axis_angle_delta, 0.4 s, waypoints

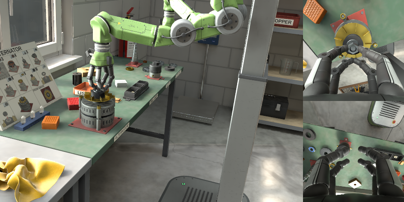R 397 -412 242, 0 0 -100, -24 97 0, 23, tips 18 -19 146, 18 20 147, -18 19 146, -18 -19 147. L 458 310 168, 0 0 -100, -37 -93 0, 18, tips 18 16 146, 18 -18 146, -18 -4 146, -18 6 146. Base. Camera -118 1477 614, 27 -89 -36, -94 -32 8

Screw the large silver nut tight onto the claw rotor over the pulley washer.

right position: 0.0 0.0 0.0; rotation: 0.49 0.87 0.03 0.1; gripper: 2.3; thumb: 0.0 0.0 0.0; index: 0.0 0.0 0.0; middle: 0.0 -0.1 0.0; ring: 0.0 0.0 0.0
left position: 1.0 1.0 -0.1; rotation: 0.00 0.00 -1.00 52.7; gripper: 0.3; thumb: 0.0 -1.8 -0.8; index: 0.0 2.5 -1.1; middle: 0.0 2.5 -1.5; ring: 0.0 -2.4 -1.4
base: 0.0 0.0 0.0
